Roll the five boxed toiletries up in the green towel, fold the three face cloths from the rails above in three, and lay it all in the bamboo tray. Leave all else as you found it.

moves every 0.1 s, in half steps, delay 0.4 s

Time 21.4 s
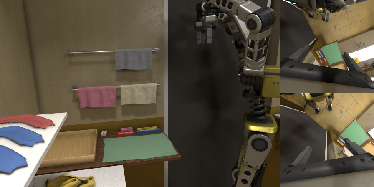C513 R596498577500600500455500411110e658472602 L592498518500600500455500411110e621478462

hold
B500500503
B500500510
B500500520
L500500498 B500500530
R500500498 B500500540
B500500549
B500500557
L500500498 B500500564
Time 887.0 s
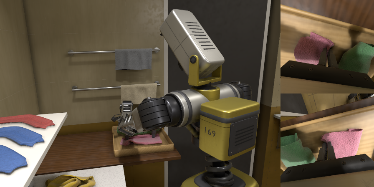C513 R516640544495600500517500401005e587567530 L474640538495600500483499599007e483587466

R502486501504500498500 L500484500503500500500
R502484501 L498482499
R502480501504500501500 L500482497504500501500
R501480498506500502500 L500480497506500502500
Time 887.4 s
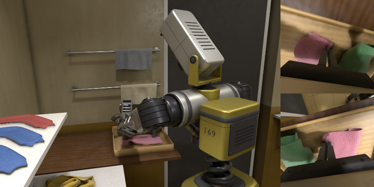C513 R516639544497600500517500402005e587567530 L474639537495600500482499598007e482588465

R500476497507500501500 L501476496506500502500
R500474497507500501500 L501474496507500501500
R501476496507500501500 L499476494
R501478496 L499478494504500501500
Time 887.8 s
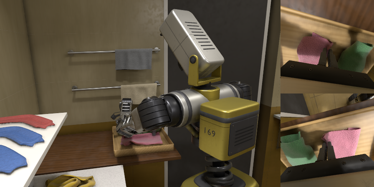C513 R517635544497600503517503402005e588564531 L474635537494600502482497598007e480589464

R501482498503500500500 L501482496
R501488498 L500488497503500500500
R501494498
L498498499
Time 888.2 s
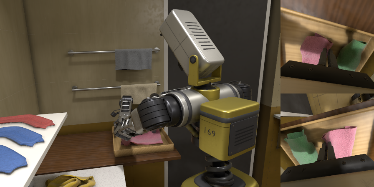C513 R516631543496600507517508402005e589562532 L474631536494600506482493598007e479591462

hold
hold
R500496497504500501500 L500496497503500502500
R499490494506500502500 L501490496506500502500
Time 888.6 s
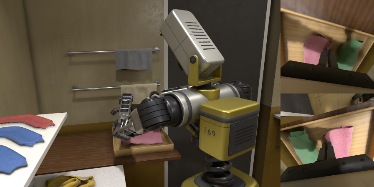C513 R517628543496600509518509402005e590560532 L474628535494599509482490598007e478591461

R501482493507500501500 L501482493506500502500
R501476493509500502500 L501478493509500502500
R501474493510500503500 L502474491510500503500
R500472490512500502500e506474502 L502474488512500502500
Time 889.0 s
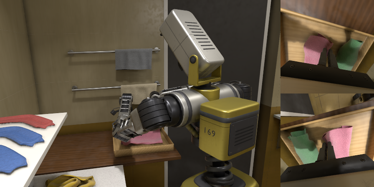C513 R517627542496599511517511402005e590560532 L474627535493599510482489598007e477592460

R500472490513500503500 L502472488512500502500
R499472489513500503500 L500472490513500503500
R500470490512500502500 L502470491512500504500
R502470488512500502500 L503472490510500503500
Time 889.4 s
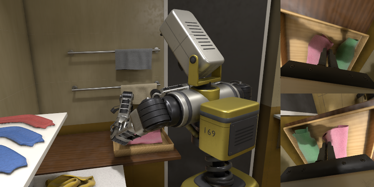C513 R517621540494598518517519403005e591556532 L475621533491598518483481597007e475595457

R502472488512500502500 L502472491512500502500
R502472491512500502500 L502472491512500502500
R500472490513500503500 L502472488513500503500
R502470488513500503500 L502472488513500503500
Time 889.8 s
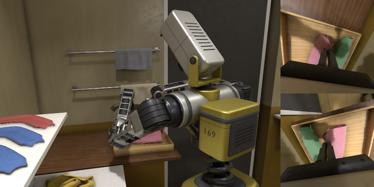C513 R517615538492596527517528406005e592552532 L475615531489596526483472595007e473597454

R503470490513500503500 L503470490513500503500
R502470491513500503500 L502470491513500503500
R502470491516500502500 L500472490513500503500
R500472490514500501500 L500472490514500501500
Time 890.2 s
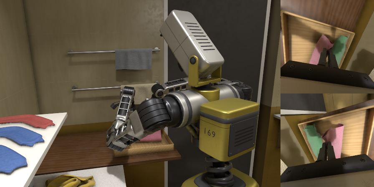C513 R517609536490593536516538409005e592548532 L475609528488593536484463591007e471599451

R502472491513500503500 L503470490516502502500
R503470490513500503500 L502470491515502504500
R503472490513500503500 L502474491513500503500
R501476493512500502500 L501478493510500500500
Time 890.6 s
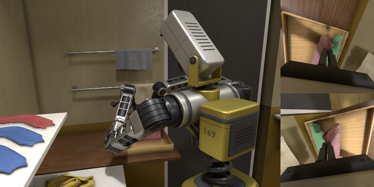C513 R517603534489589545516546413005e592545532 L476603526486589544484455588008e470600449

R499484494509500502500 L501482496507500501500
R501488496507500501500 L501486496506500502500
hold
hold
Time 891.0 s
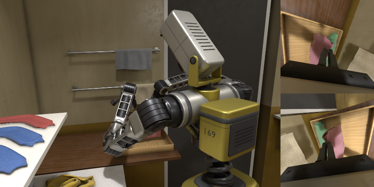C513 R518597532487584553515555418005e591542531 L476597524485584553486445582008e468601446

hold
hold
hold
hold
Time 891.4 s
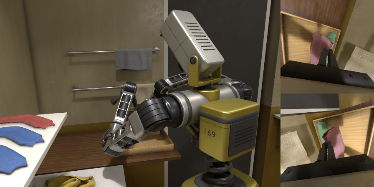C513 R518595531486581557514558420005e590540531 L476595524484582556486442581008e468601446

hold
hold
hold
hold
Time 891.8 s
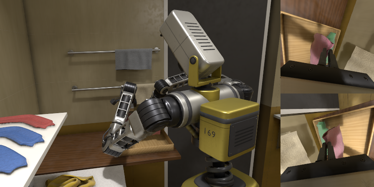C513 R518595531487581556514558420005e590540531 L476595524484582556486442581008e468601446

hold
hold
hold
hold
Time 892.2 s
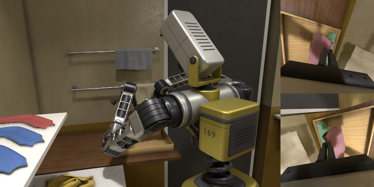C513 R518595531487581556514558420005e590540531 L476595524484582556486442581008e468601446

hold
hold
hold
hold
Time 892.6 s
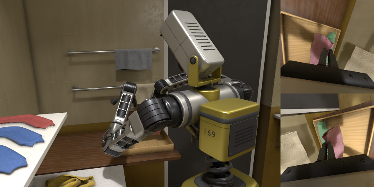C513 R518595531487581556514558420005e590540531 L476595524484582556486442581008e468601446

hold
hold
hold
hold
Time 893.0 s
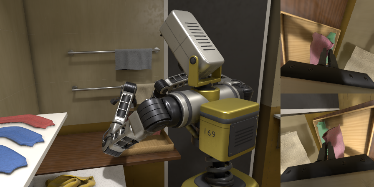C513 R518595531487581556514558420005e590540531 L476595524484582556486442581008e468601446

hold
hold
hold
hold
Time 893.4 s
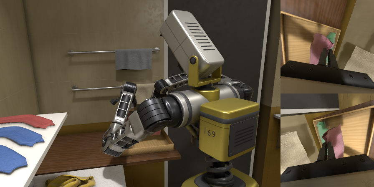C513 R518595531487581556514558420005e590540531 L476595524484582556486442581008e468601446

hold
hold
hold
R498506499 L500504500
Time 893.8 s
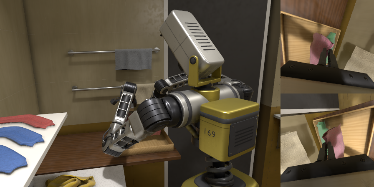C513 R518595531487581556514558420005e590540531 L476595524484582556486442581008e468601446

R500512497 L498508499
R500518497e499500502 L498512496
R500522497499500502500 L498514496
R500522497 L500516497500500497500
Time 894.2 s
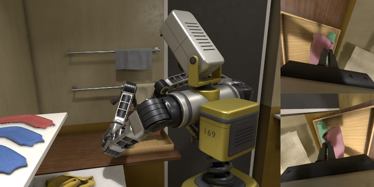C513 R518595531487581556514558420005e590540531 L476595524484582556486442581008e468601446

R500522500498502499500 L500516500
R498516503 L498512506
R498512509 L497510510
R496508517 L496508517
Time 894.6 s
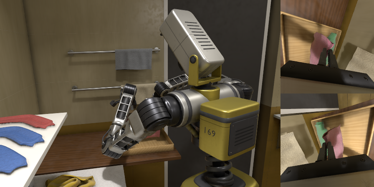C513 R518599530486582556514558420005e589541531 L476598523484582556486442581008e468602444

R497506526 L496508525
R495506529 L496506527
R496508527499500502500 L496504527
R497506526 L496504525
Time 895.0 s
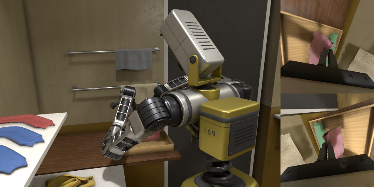C513 R517603532487582556514557419005e588543531 L475601525485582555486443581008e468603443

R496504525 L496506525499500502500
R496504525498500499500 L496504525
R496504525 L494502523498500499500
R495504522 L495504522
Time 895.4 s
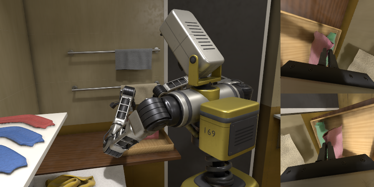C513 R516604538487582555513557419005e590544532 L475602530485582555485443581008e469602445

R497506520 L497506520e512496514
R498510519497500500500 L498510519499500502500
R499510517 L496512517
R498512516 L495512519498500499500
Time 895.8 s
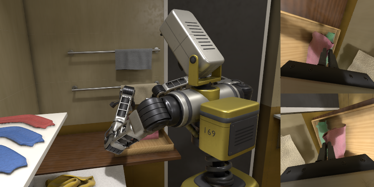C513 R515605543487583554514556418005e591545532 L474603535486583554485444582008e470600448

R498514516498500499500 L496514517
R498516516 L498516516
R496516515 L498520516499500502500
R497518513 L498522516497500500500
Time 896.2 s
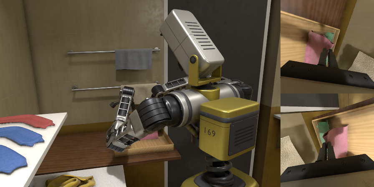C513 R515607547487584553514555417005e591547532 L473605540485583554486445582008e471599451

R498520512497500500500 L496522515
R498520512 L497520513
R498516509 L498518509
R499514504 L499514507
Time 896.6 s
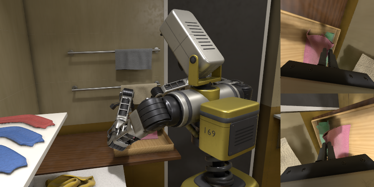C513 R514610550487584553514554417005e591549532 L473609543486584552485446583008e472598452

R500510503 L499512504497500500500
hold
L500500500500500500500
R500500500
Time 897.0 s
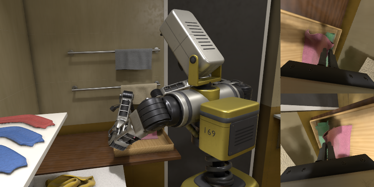C513 R514614552487585552514553416005e591551532 L472613546486584552485446583008e473598453

hold
hold
hold
hold
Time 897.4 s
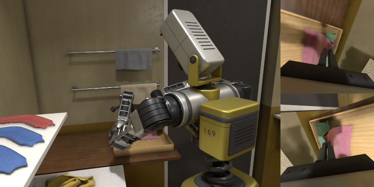C513 R514615552487585552514553416005e590552532 L472614546486585551485447584008e474598453

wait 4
R500502500 L500504500
R500506500 L500508500
R500512497e496500499 L500514500
R500516497498498499500e496500499 L498516499
R501516496 L500518497
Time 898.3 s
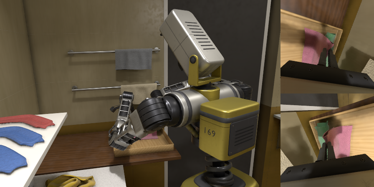C513 R514615552487585552514553416005e590552532 L472614546486585551485447583008e474598453

R501516496 L501520496
R502518494 L501520496500498500500
R501518493 L501518496
R501518493 L501518496
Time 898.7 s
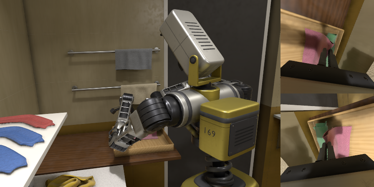C513 R514618552487585551515552416005e590552532 L472618546486585551485447583008e474600452

R501516493 L499518494
R502516491 L501518493
R502516491 L501516493
R503516490 L502516491
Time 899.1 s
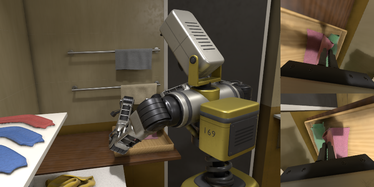C513 R514622551487585551515552416005e590554532 L472621545485585551485447583008e474601451

R502516488 L500516490
R502516488 L502518488
R503514490 L503518487
R504514488 L503516487
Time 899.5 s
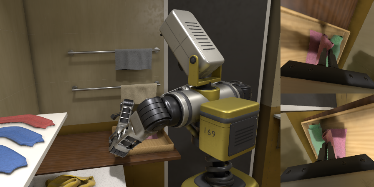C513 R514626549487585551515552416005e589556532 L472625543485585551485447583008e474604448

R504516485 L503514487
R501516486 L503514487
R503514487 L502514488
R503512487 L502514488
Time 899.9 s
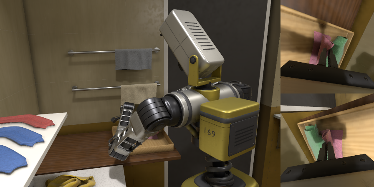C513 R515628546487585551515552416005e589558532 L473629541485585551485447583008e474606446

R504512485 L503514487
R502512484 L504512485
R502512484 L502512484
R502512484 L501514486
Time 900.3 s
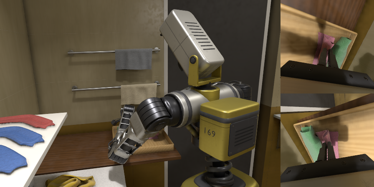C513 R515631543487585551515552416005e588560532 L473631538485585551485447583008e474608443

R502512484 L501512486
R503512487 L503512487
R503510490 L502510488
R502508491 L501508493
